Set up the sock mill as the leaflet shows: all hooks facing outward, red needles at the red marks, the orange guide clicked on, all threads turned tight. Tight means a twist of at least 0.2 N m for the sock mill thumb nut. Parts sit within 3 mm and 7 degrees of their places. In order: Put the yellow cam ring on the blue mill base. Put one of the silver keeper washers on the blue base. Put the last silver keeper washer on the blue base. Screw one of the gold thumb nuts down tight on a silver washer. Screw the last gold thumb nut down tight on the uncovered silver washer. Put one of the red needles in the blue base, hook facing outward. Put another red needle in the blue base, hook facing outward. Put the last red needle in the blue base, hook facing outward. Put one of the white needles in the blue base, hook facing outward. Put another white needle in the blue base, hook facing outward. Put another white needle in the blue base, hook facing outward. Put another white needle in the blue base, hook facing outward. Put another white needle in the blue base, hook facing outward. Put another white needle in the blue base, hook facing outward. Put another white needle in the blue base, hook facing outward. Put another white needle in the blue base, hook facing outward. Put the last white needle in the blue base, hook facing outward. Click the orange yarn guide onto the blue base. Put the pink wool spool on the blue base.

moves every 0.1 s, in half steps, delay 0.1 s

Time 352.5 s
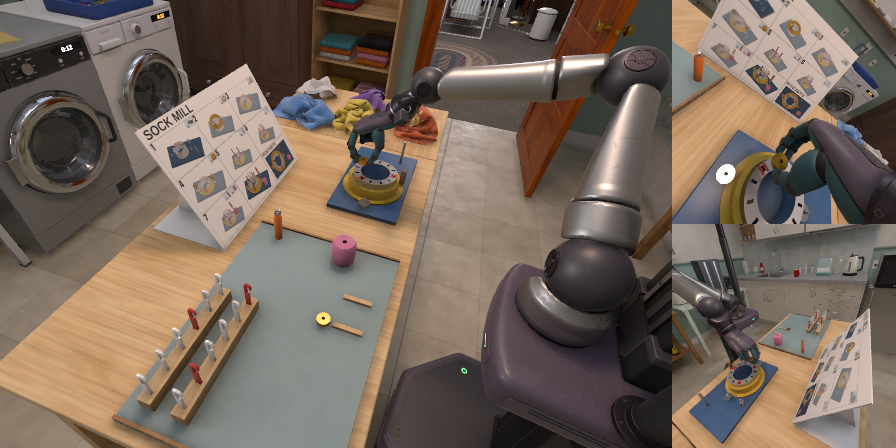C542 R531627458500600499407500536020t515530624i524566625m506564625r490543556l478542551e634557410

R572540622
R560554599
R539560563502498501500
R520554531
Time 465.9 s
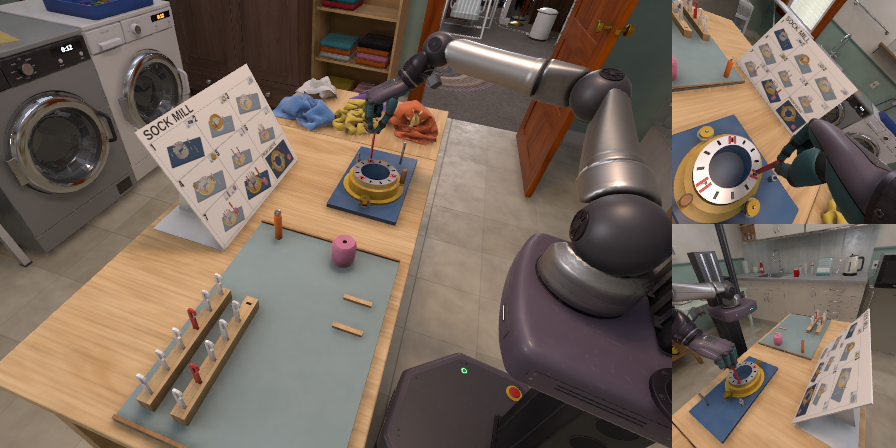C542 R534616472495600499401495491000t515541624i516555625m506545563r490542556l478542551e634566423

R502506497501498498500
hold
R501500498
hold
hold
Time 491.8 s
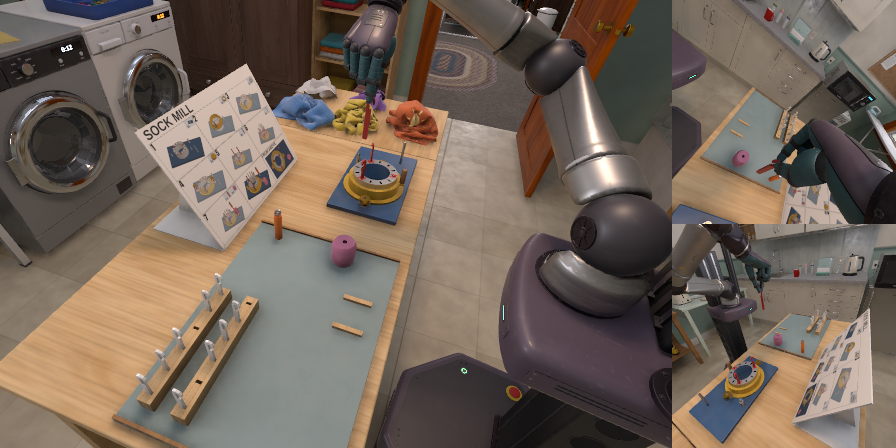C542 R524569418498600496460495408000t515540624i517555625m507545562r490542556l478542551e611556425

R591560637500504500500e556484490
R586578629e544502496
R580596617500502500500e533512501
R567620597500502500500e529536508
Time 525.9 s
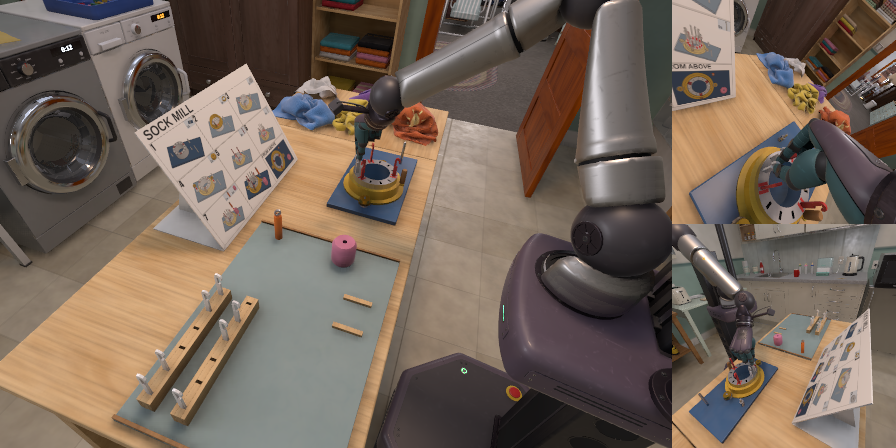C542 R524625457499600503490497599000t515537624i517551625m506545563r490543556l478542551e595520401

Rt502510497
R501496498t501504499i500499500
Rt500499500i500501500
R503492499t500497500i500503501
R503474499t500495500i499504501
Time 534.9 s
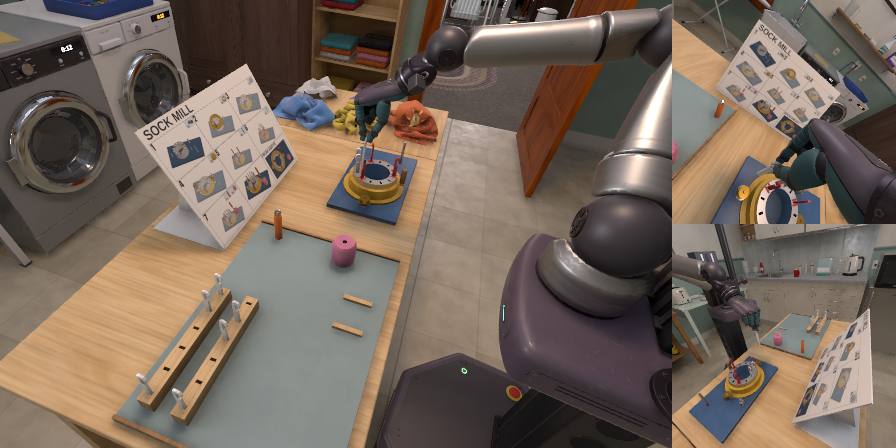C542 R527602439494600502408494539000t515537624i517551625m506545563r490543556l478542551e641536406

R531564540501506498500e511528512
R513562516
R505548503
R501528498
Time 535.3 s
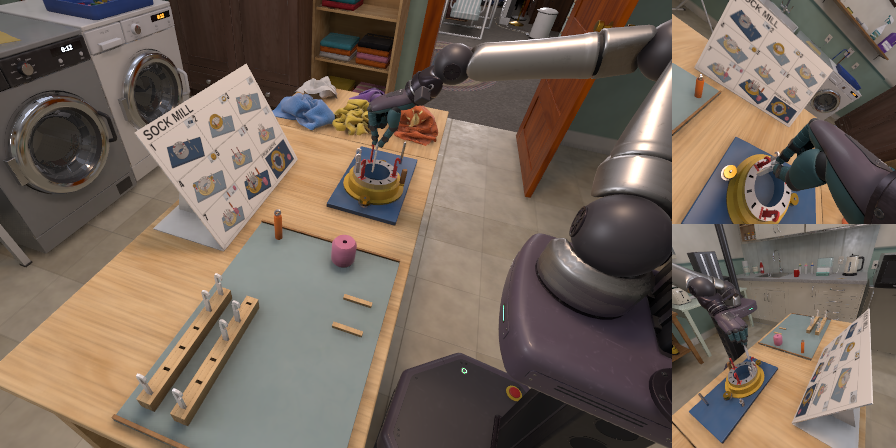C542 R533613447495600502410494542000t515537624i517551625m506545563r490543556l478542551e642540409

hold
hold
hold
hold
hold
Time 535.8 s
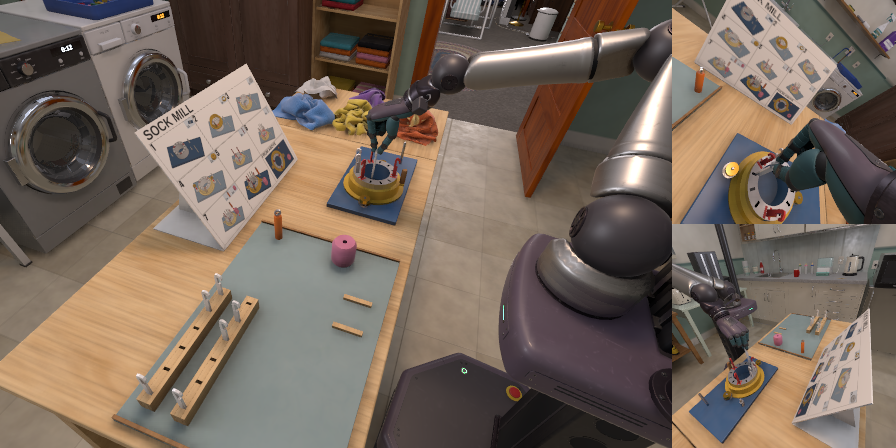C542 R533615447495600502410494542000t515537624i517551625m506545563r490543556l478542551e642540409

R499498497
R498498496
hold
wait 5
R499506497499498502500
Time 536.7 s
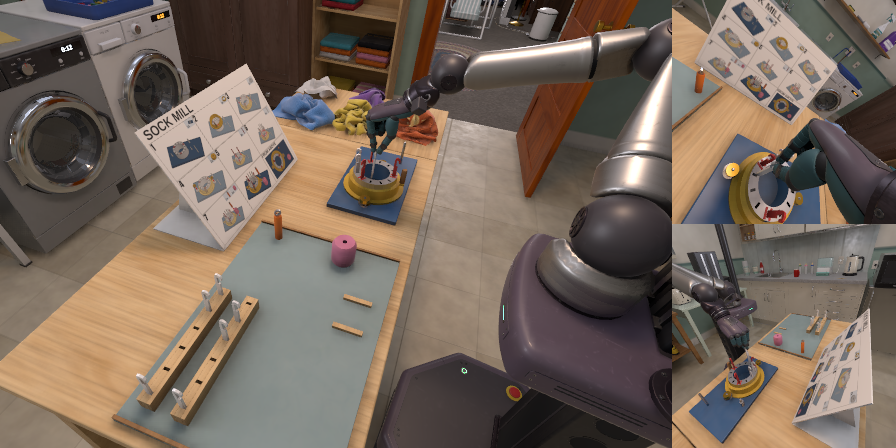C542 R532615447495600503410494542000t515537624i517551625m506545563r490543556l478542551e641540409

R501512496498498503500
R501512496
R501508496
hold
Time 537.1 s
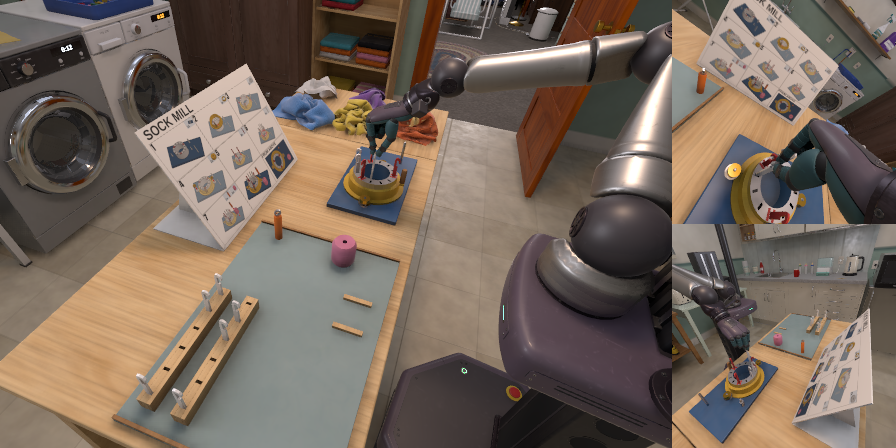C542 R532617446493600501409493541000t515537624i517551625m506545563r490543556l478542551e642541410

hold
R501500498
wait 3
R501498498500498500500
R500500500
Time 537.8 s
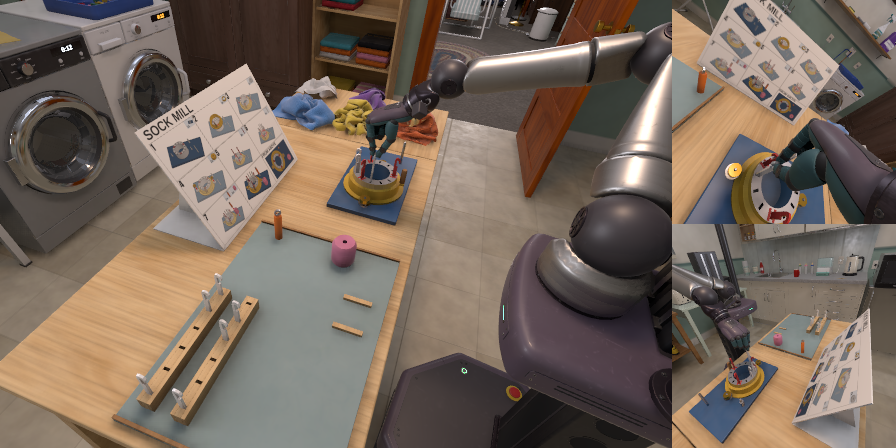C542 R532617446493600501409493541000t515537624i517551625m506545563r490543556l478542551e642542410

R500500500500496500500
R500502500
R498504499
R498508499
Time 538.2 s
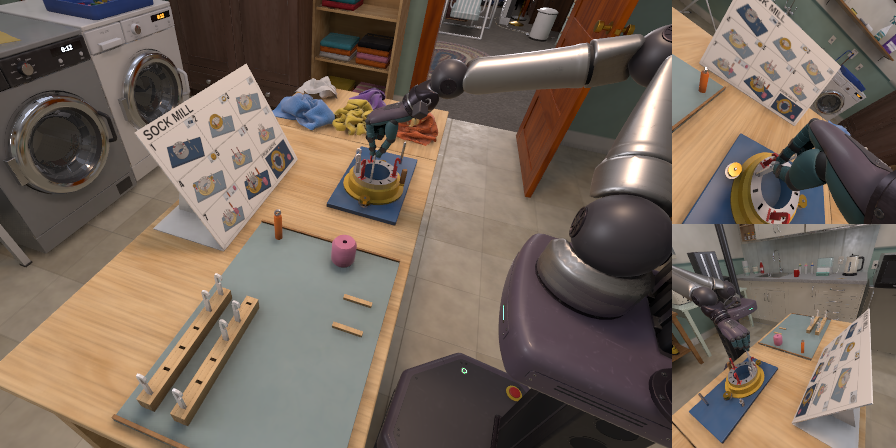C542 R532618446494600501408494540000t515537624i517551625m506545563r490543556l478542551e642543410

R499512497
R501514498
R502514497
R501512498
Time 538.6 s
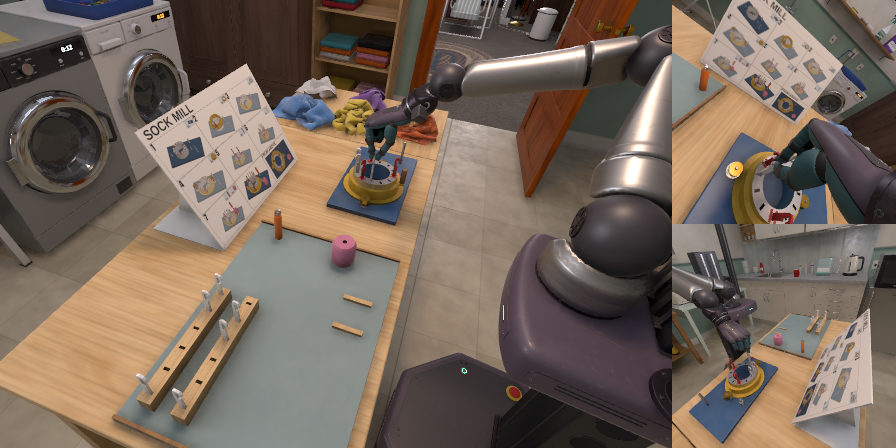C542 R532620446494600501408494540000t515537624i517551625m506545563r490543556l478542551e642544411

R499512497
R499512497
R501514498e498508506
R501512498e501510506
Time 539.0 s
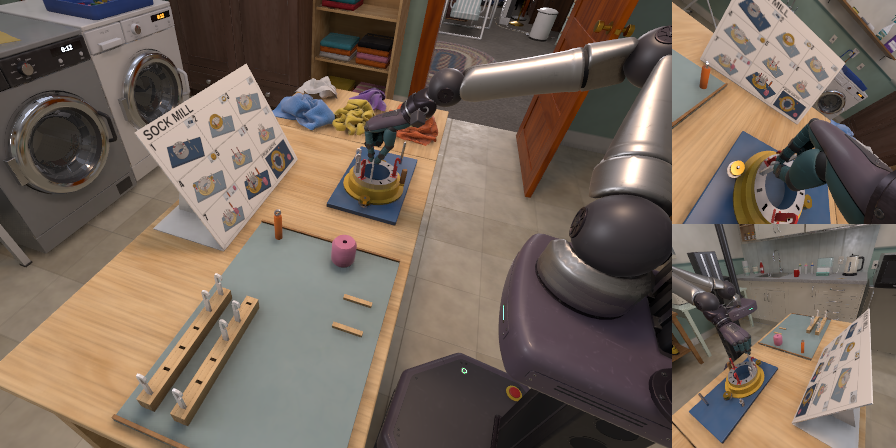C542 R532623446493600501408494540000t515537624i517551625m506545563r490543556l478542551e641544412

R501512498
R501512498
R501512498
hold
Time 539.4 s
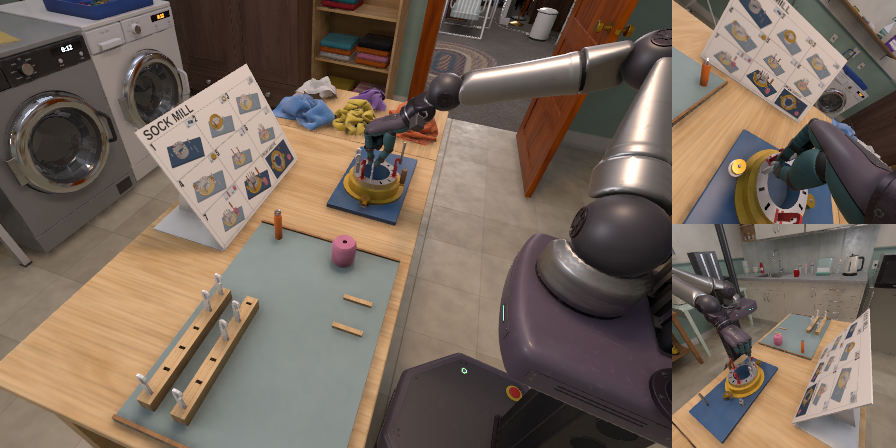C542 R532625447493600501408494540000t516537624i517551625m506545563r490543556l478542551e641545412

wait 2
Rt501507498i500496499
R499498497t500501500i500499500
R499496497t500498500i500502500
R501492498t500496500i499503501
R501474498t501493499i499510500m500500502r500499501l500499501
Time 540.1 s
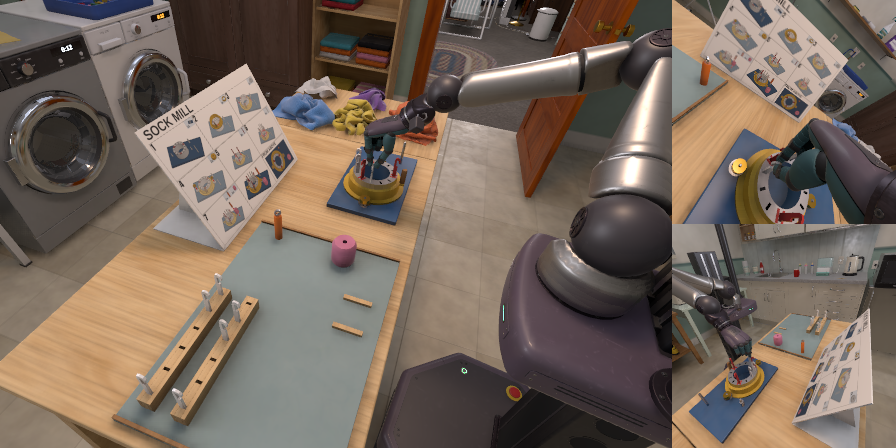C542 R532625446493600501408494540000t515536625i516552626m506545563r490543556l478542551e641545412

R499454497t500493500i498516501m500499506r500499502l501497503
R493438485t500497500i499510499r500498506l500499504
R482432466500498500500t500502500i500503499m500500503r500499504l500499503e497470483
R463440431500492500500t500504500i500497499m500498504l500500506e483462486
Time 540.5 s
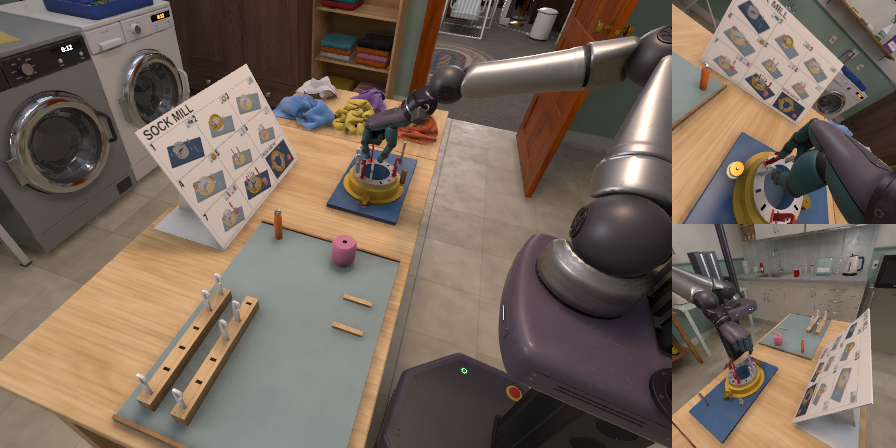C542 R531618445493600501408493540010t515529624i515564626m506544568r490541560l478540554e642541410

R446452398501484498500m500499504r500498503e468460490
R432466373501472498500m500499504r500498503e457468500
R428476364499464497500r500499503e449486511
R427484363498456499500m500501502r500500502e444506525
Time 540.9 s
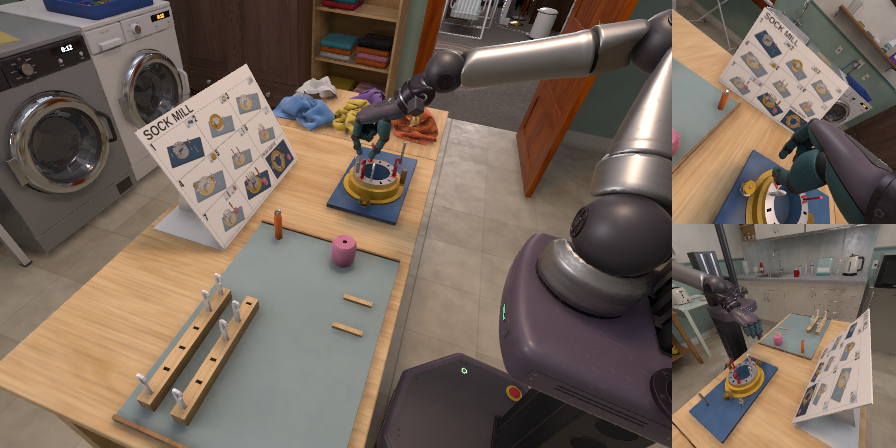C542 R522610428494600501405494529004t515533624i515561625m507543572r490539563l478540559e635536409

R427488363498450499500e437520535
R426492364500448500500r500501502e427528540
R427496365501446498500e415530539
R427498365501446498500e402532537
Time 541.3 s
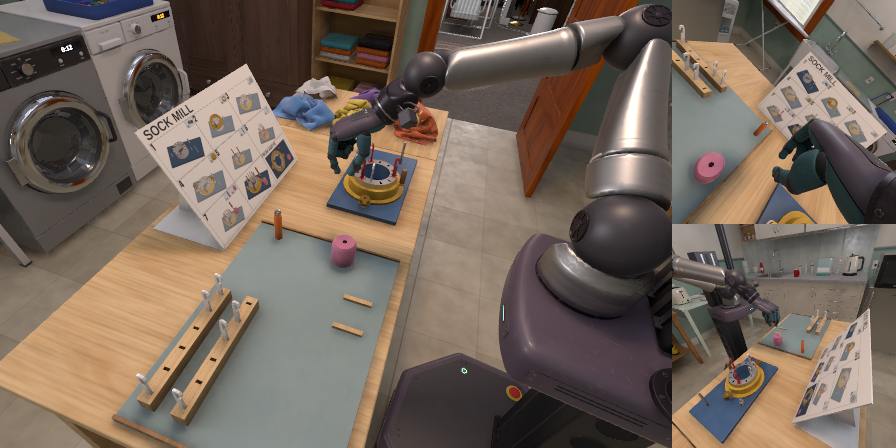C542 R508608405495600499400495500005t515533624i515561625m507543574r490540565l478540559e623539416

R428500364499446497500e391534532
R428502364499446497500e381538525
R428504364501446498500e372540517
R428506364500446500500e366542508
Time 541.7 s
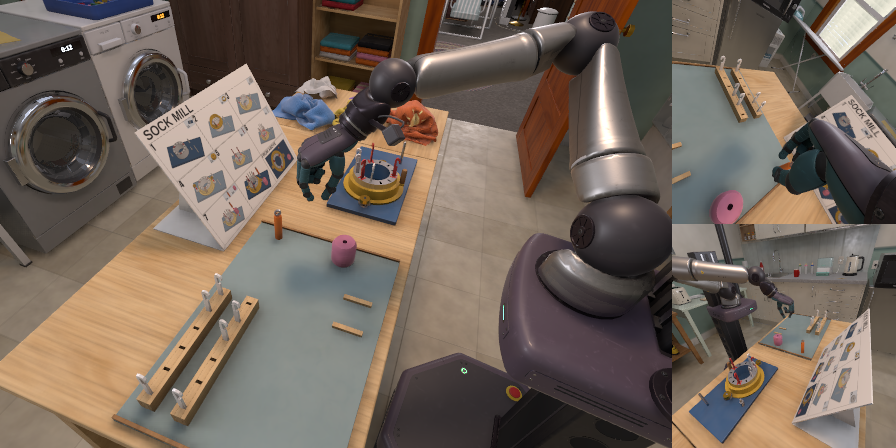C542 R495608382497600498405497468005t515533624i515561625m507543574r490540566l478540559e602545421

R428508364500448500500l501499501e362540496
R428512364500448500500e356546484
R428512364503448499500e353548470
R429514367503446499500e352554457
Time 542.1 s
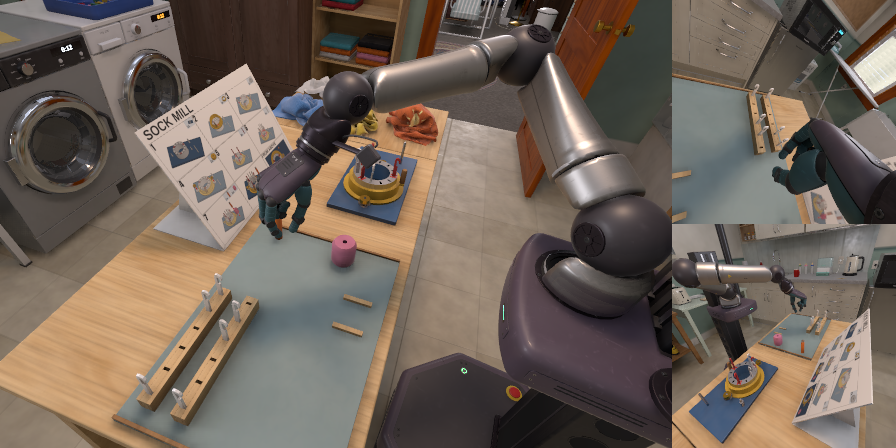C542 R482610359499600498420498440005t515533624i515561625m507543574r490540566l479539560e578553419

R429516367502446501500e354556444
R429520367500446500500e357556429
R430522365500448500500e361554412
R430528365502454501500e370552399
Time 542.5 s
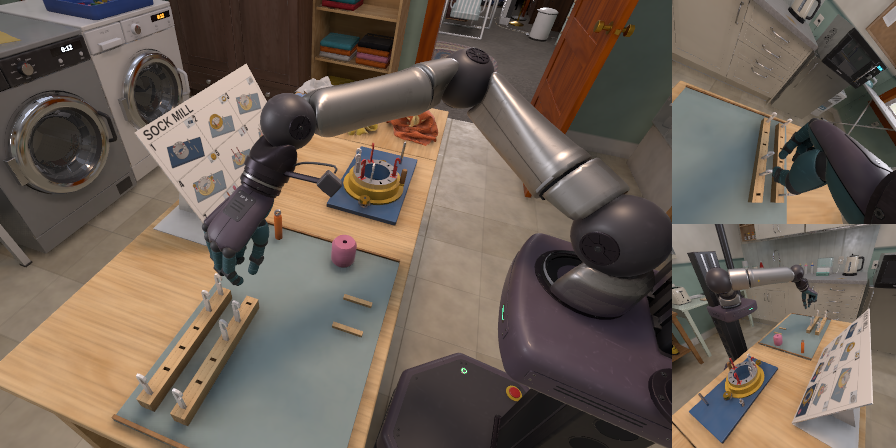C542 R469613336500600499444499417005t515533624i515561625m507543574r490540566l479539560e552562408

R430532365502460501500e379550386
R434542373502470501500e396548386
R441550387502480501500e415544391
R459556421
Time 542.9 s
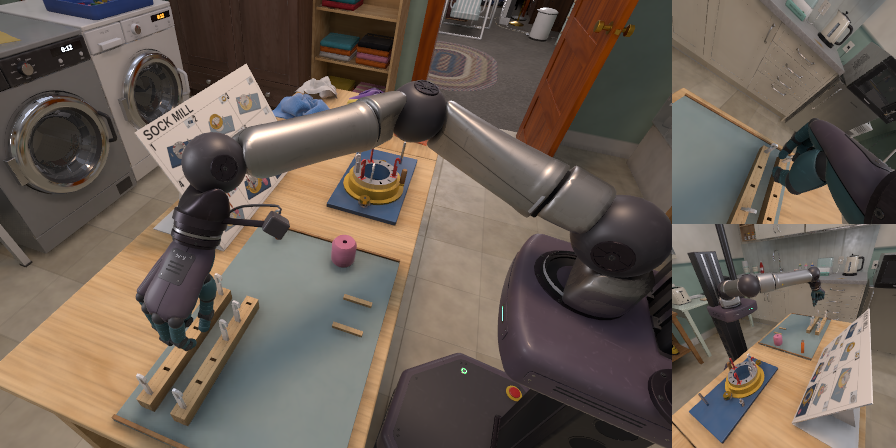C542 R456620313500600500464500407005t515533624i515561625m507543574r490540566l479539560e533570389

R477558455499496502500
R491554484
R499546497
R503530499
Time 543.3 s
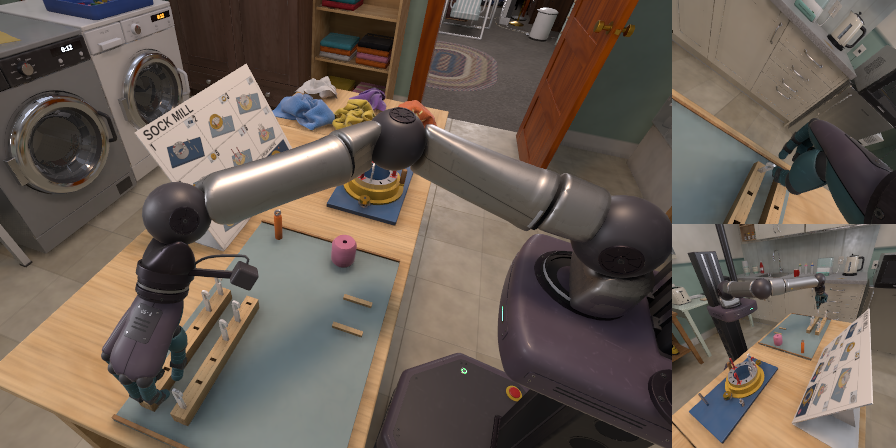C542 R451630305500600500467500406005t515533624i515561625m507543574r490540566l479539560e529576383

hold
hold
hold
hold
hold
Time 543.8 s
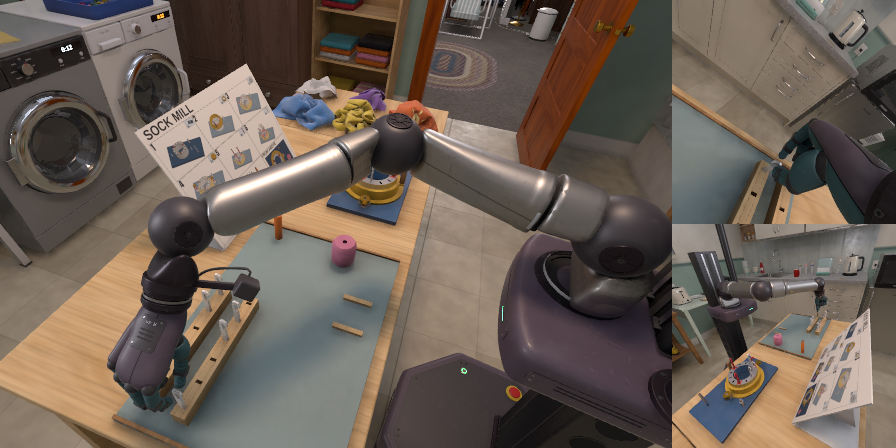C542 R451633305500600500467500406005t515533624i515561625m507543574r490540566l479539560e529576383

R503498502
R504498505
hold
hold
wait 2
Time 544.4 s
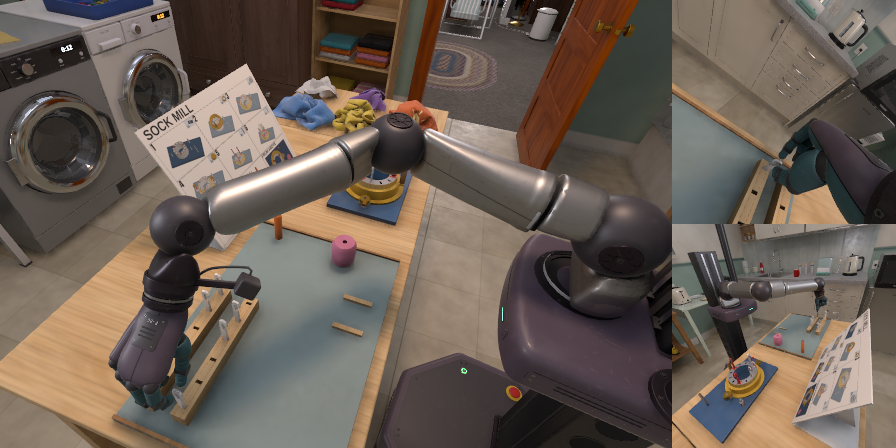C542 R452633305500600500467500406005t515533624i515561625m507543574r490540566l479539560e530576384

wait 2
Rt500504500i501496500
R503498499
Rt500504500i501496500
Rt500504500i500496500
Rt500504500i500496500
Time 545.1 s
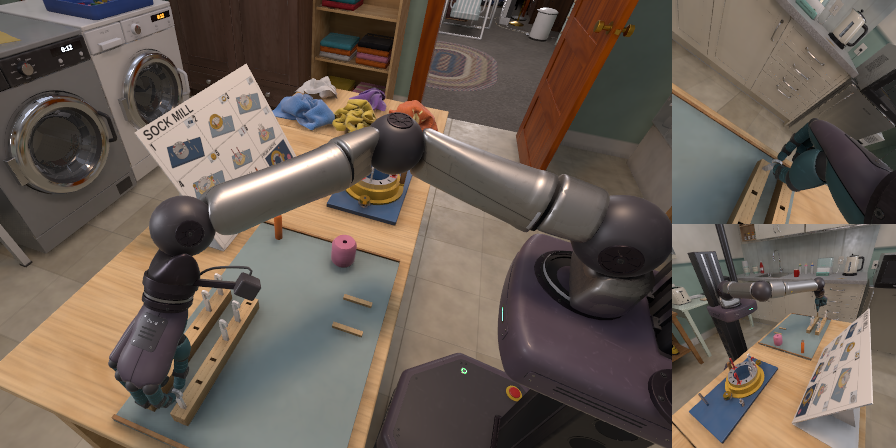C542 R452633305500600500467500406000t515537624i516557625m507543574r490540566l479539560e529576384

Rt499504500i500496500
Rt499500500i500498500
Rt500504498i501495498m500500499r500500499l500500499
Rt501509496i501491496m500500497r500500497l500500497
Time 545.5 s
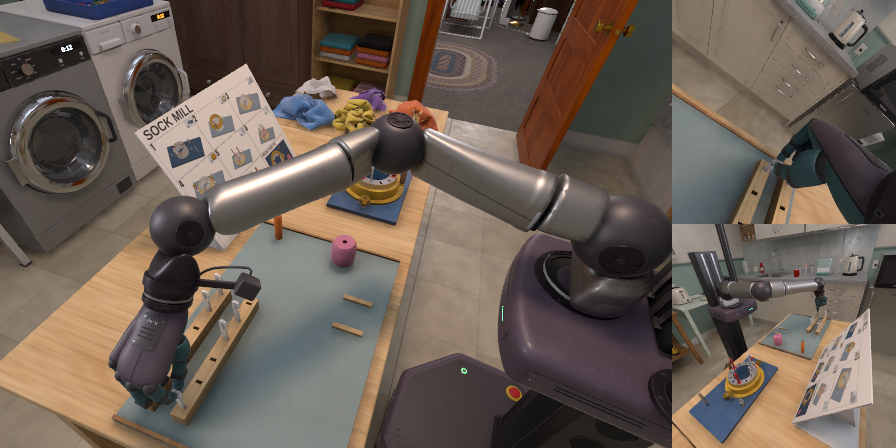C542 R452632305500600500467500406000t515538625i516555626m507543574r490540566l479539560e529576384

Rl501500497
Rt501510497i501492497m500500497r500500497
Rm500500497r500500497l501501497
R503486502m500500497
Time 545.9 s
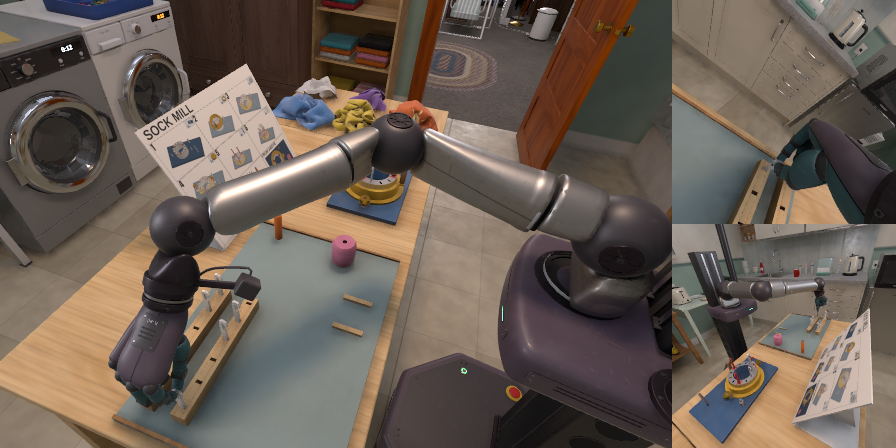C542 R452633305500600500467500406000t515539624i516554625m507544570r490540563l480539557e529576384

R503466502t501508497m500500497r500500497
R505442506m500500497r500500497l500500498e503478502
R511424515e509466508
R526414540500502500500m500500497r500501497l500500498e527462535
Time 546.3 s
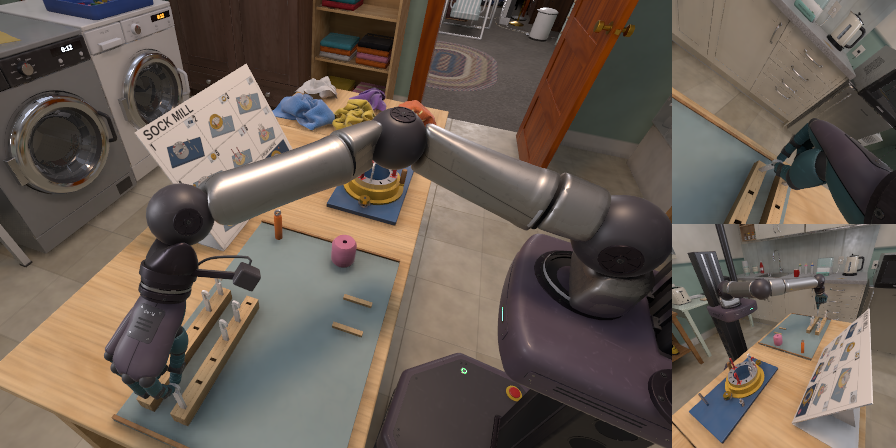C542 R452626306500600500467500406000t515540624i516554625m507544567r491540560l479540554e530574384

R544410571500506500500e548452562
R562410598500512500500e571450587
R572414615500518500500t502508498m500501498r499501499l500501499
R576422622500524500500
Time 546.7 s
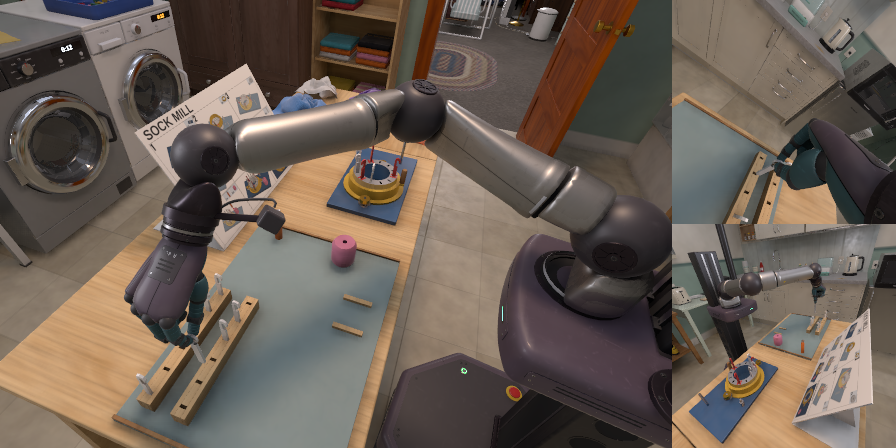C542 R461610321499600500461499408000t515540624i516554625m507544564r490541557l479540552e542564398

R577428625498528499500e615450591
R578434626498532499500r500501499l500501499e622458583
R580438627497532501500e629466576
R582442629497534501500e635466565
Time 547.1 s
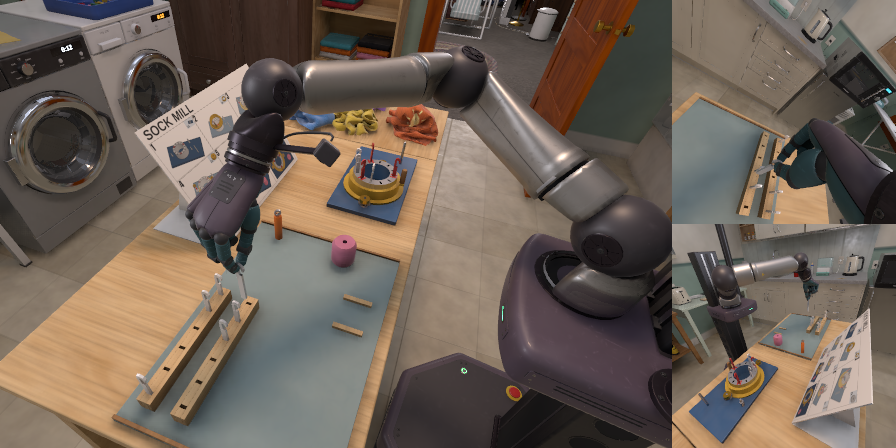C542 R474598342499600499445498416000t515540624i516554625m507545563r490542556l478541551e563556413

R581446630498534499500e638468553
R581448630498534499500e638476543
R581452630500534500500e637480533
R582456631500534500500e637486523
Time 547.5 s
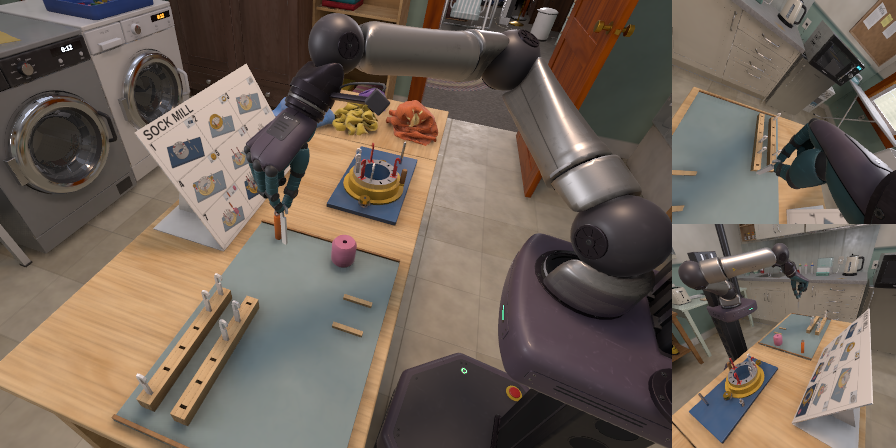C542 R489589365498600498429497429000t515540624i516554625m507545563r490542556l478542551e588551421

R581460633500534500500e634490514
R581464633500534500500e631496507
R583468634499534502500e624500500
R583474634499534502500e617506495
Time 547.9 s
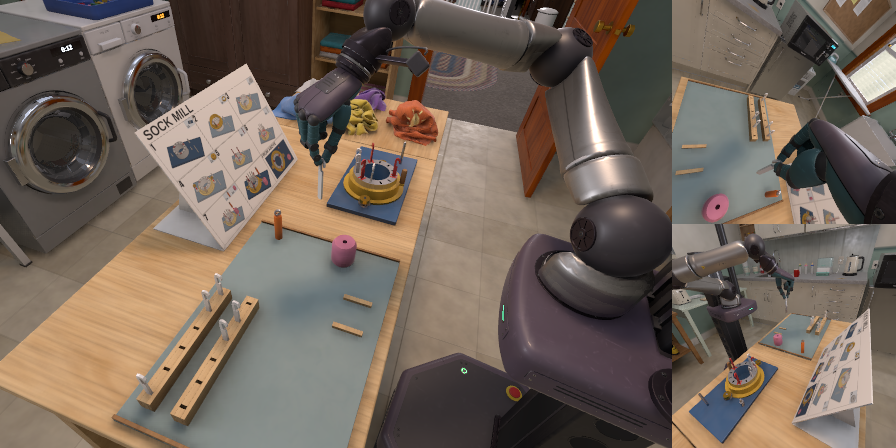C542 R503582388496600498416496446000t515540624i516554625m507545563r490542556l478542551e611550423

R583480634499534502500e609510490
R584486635500534500500e602512485
R584494635500534500500e595514482
R586504634500534500500e587520482
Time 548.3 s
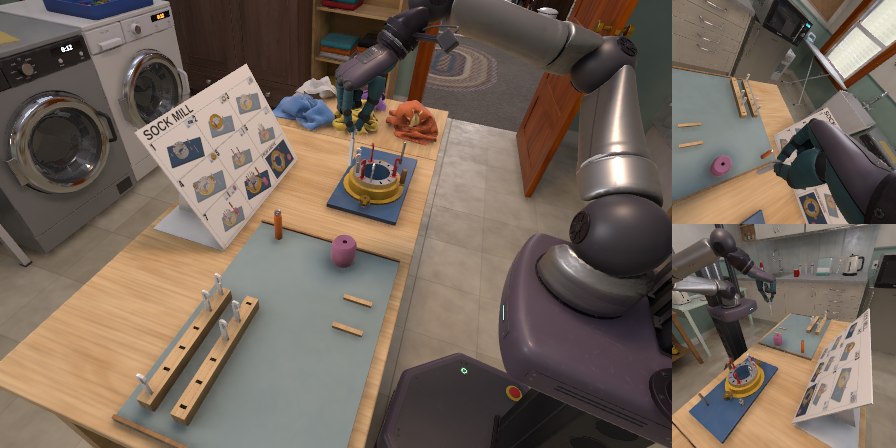C542 R517580411495600498407495464000t515540624i516554625m507545563r490542556l478542551e630552420

R584518632500534500500e581524480
R580538627500532500500e572534484
R575558621500528500500e562542487
R564584604500524500500e552550492
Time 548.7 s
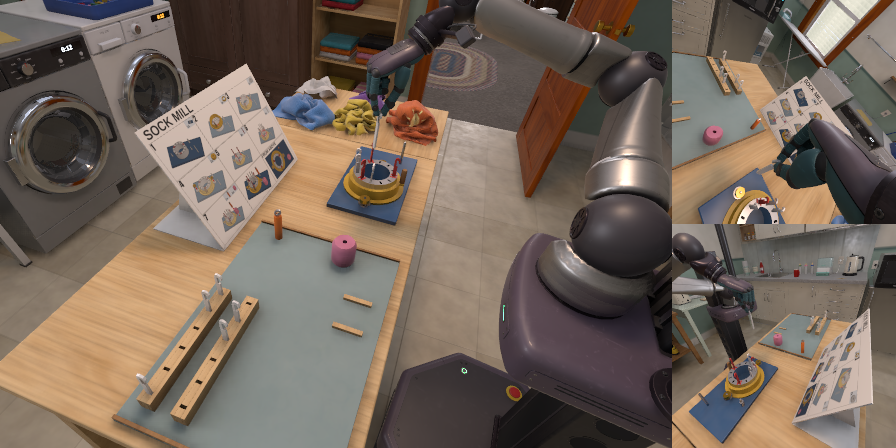C542 R532585434494600499402494483000t515540624i516554625m507545563r490542556l478542551e643558417

R550608583502518501500e544562496
R535618555502512501500
R520614528
R509594511
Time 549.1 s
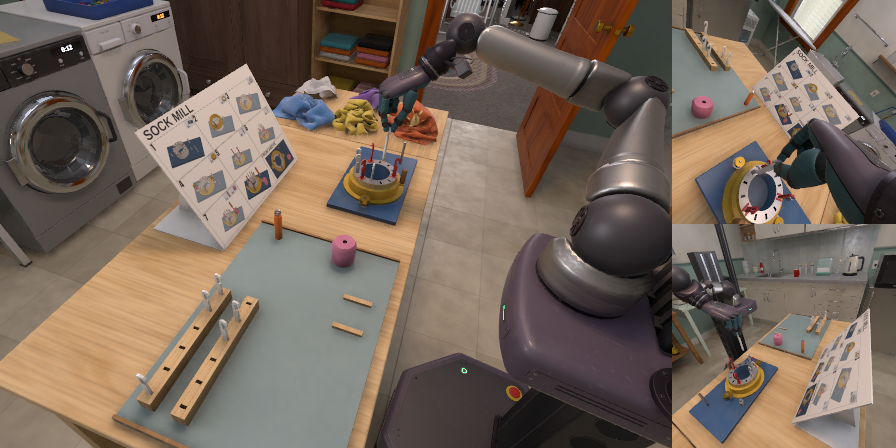C542 R539605446494600499401493491000t515540624i516554625m507545563r490542556l478542551e649568417

R503574499
R501550498
R499528497
hold
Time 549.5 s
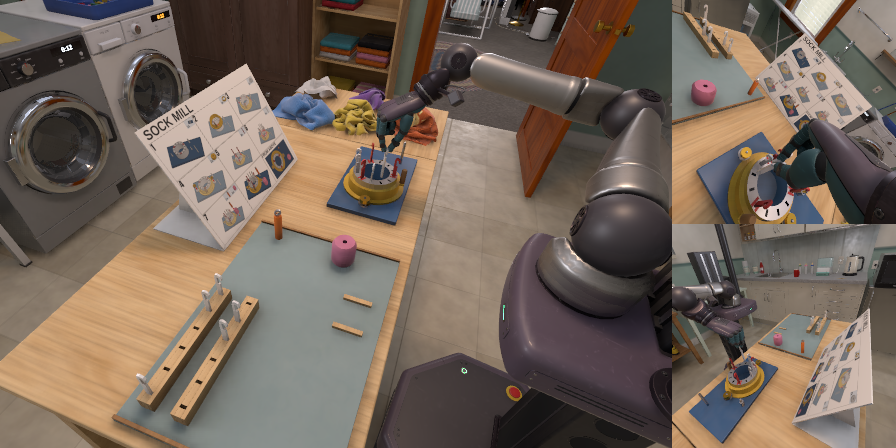C542 R539615446494600499401494491000t515540624i516554625m507545563r490542556l478542551e650572417

hold
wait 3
R501498496
Re503506499
R499498494
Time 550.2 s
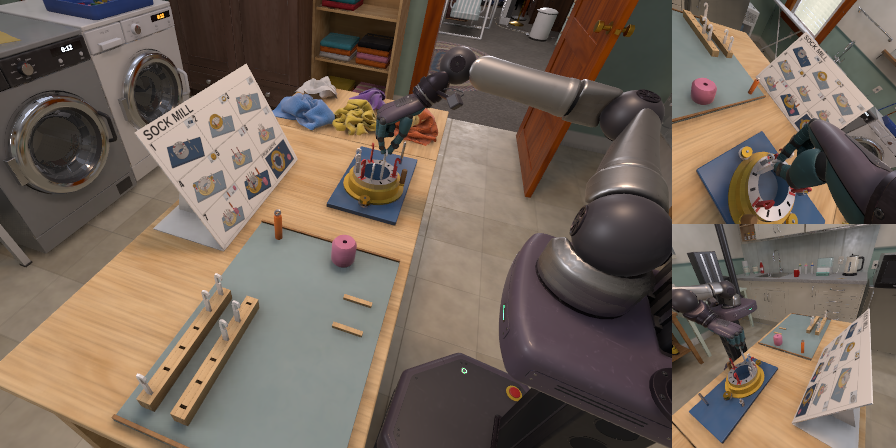C542 R539616446494600500401494491000t515540624i516554625m507545563r490542556l478542551e650573417

hold
R499498497
hold
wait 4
R499504497501496498500
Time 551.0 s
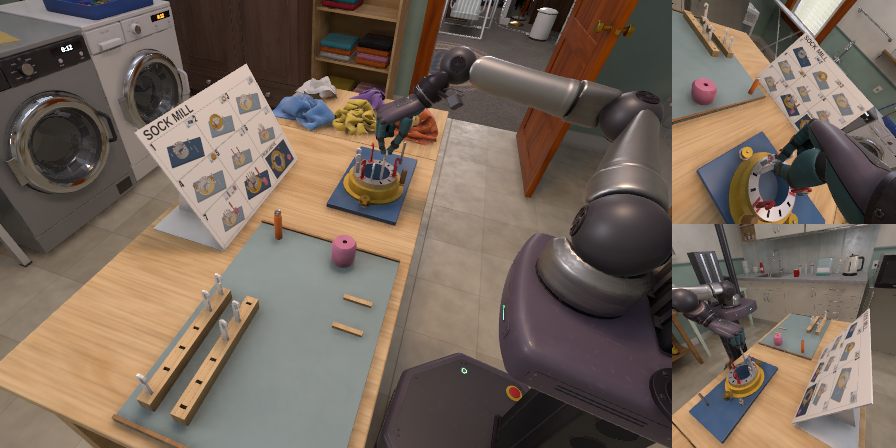C542 R539615446494600499401494491000t515540624i516554625m507545563r490542556l478542551e650573417

R501510496499494497500
R501510496499494497500
R501508498
hold
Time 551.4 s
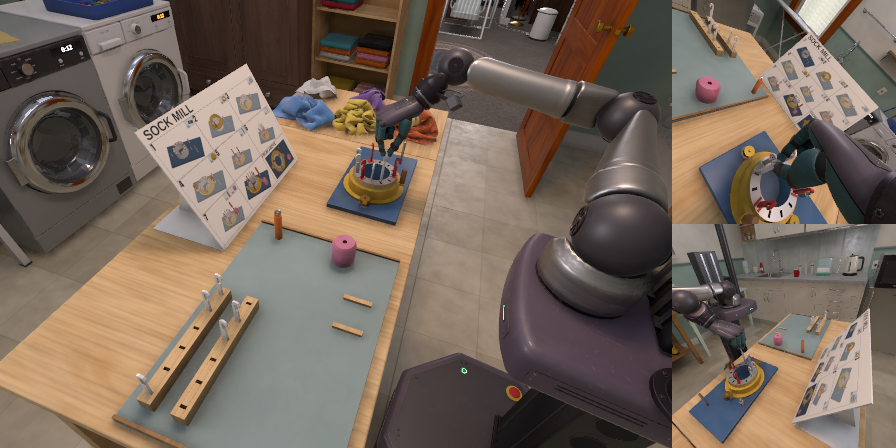C542 R539617446495600499401495488000t515540624i516554625m507545563r490542556l478542551e649574418

hold
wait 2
R501500496
hold
R499504497
